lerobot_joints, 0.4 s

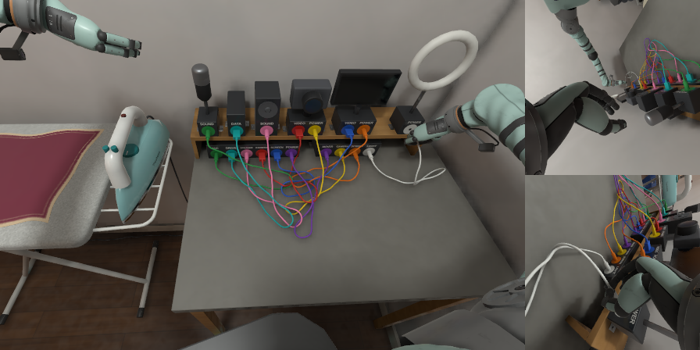R joints 17 74 -7 62 122 -76 -83, 457 -623 109, 31 -36 -88, 40 89 -23, 0, tips 14 30 91, 16 45 92, 6 37 55. L joints 84 32 -32 47 148 -100 -101, 636 46 381, 53 -66 -53, 78 63 0, 20, tips 13 -23 105, 18 -55 105, 4 -56 105. Torso joints 265. Base. Head -19 46. Camera 122 -28 605, 57 -22 -79, -32 -95 3
{"right_j1.pos": 16.6, "right_j2.pos": 74.1, "right_j3.pos": -6.9, "right_j4.pos": 62.3, "right_j5.pos": 122.1, "right_j6.pos": -75.7, "right_j7.pos": -82.9, "right_grip.pos": 0, "right_thumb_x.pos": 14.3, "right_thumb_y.pos": 30.0, "right_thumb_z.pos": 90.7, "right_index_x.pos": 15.7, "right_index_y.pos": 44.7, "right_index_z.pos": 92.1, "right_middle_x.pos": 5.5, "right_middle_y.pos": 37.3, "right_middle_z.pos": 55.1, "left_j1.pos": 84.1, "left_j2.pos": 32.2, "left_j3.pos": -32.3, "left_j4.pos": 46.6, "left_j5.pos": 147.6, "left_j6.pos": -100.1, "left_j7.pos": -101.1, "left_grip.pos": 25, "left_thumb_x.pos": 12.9, "left_thumb_y.pos": -23.0, "left_thumb_z.pos": 104.7, "left_index_x.pos": 17.7, "left_index_y.pos": -55.5, "left_index_z.pos": 105.3, "left_middle_x.pos": 3.6, "left_middle_y.pos": -55.8, "left_middle_z.pos": 105.4, "t1.pos": 264.6, "forward.pos": 0.0, "left.pos": 0.0, "turn_left.pos": 0.0, "pan.pos": -19.0, "tilt.pos": 46.5}

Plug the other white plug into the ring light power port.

{"right_j1.pos": 25.2, "right_j2.pos": 72.4, "right_j3.pos": -10.7, "right_j4.pos": 53.4, "right_j5.pos": 125.3, "right_j6.pos": -87.0, "right_j7.pos": -85.9, "right_grip.pos": 0, "right_thumb_x.pos": 14.7, "right_thumb_y.pos": 33.1, "right_thumb_z.pos": 89.4, "right_index_x.pos": 16.3, "right_index_y.pos": 41.1, "right_index_z.pos": 90.0, "right_middle_x.pos": 5.2, "right_middle_y.pos": 36.6, "right_middle_z.pos": 56.4, "left_j1.pos": 84.1, "left_j2.pos": 32.2, "left_j3.pos": -32.3, "left_j4.pos": 46.4, "left_j5.pos": 147.6, "left_j6.pos": -100.2, "left_j7.pos": -101.2, "left_grip.pos": 25, "left_thumb_x.pos": 12.8, "left_thumb_y.pos": -22.7, "left_thumb_z.pos": 104.8, "left_index_x.pos": 17.7, "left_index_y.pos": -55.5, "left_index_z.pos": 105.5, "left_middle_x.pos": 3.6, "left_middle_y.pos": -55.9, "left_middle_z.pos": 105.4, "t1.pos": 264.6, "forward.pos": 0.1, "left.pos": -0.1, "turn_left.pos": 0.0, "pan.pos": -19.0, "tilt.pos": 46.5}
